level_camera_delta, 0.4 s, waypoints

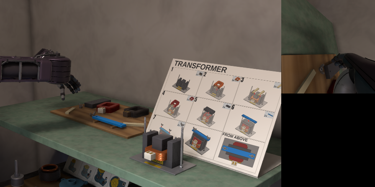R -289 379 1639, 40 91 -8, 20 0 98, 81, tips 12 -23 96, 18 102 96, 3 102 98, -10 102 94, -24 99 77. Base. Camera 454, 0 22 98, 100 -1 0

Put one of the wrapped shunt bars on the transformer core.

R499504500500500501500t500500500i500500500r500501500l501501499 B500500500
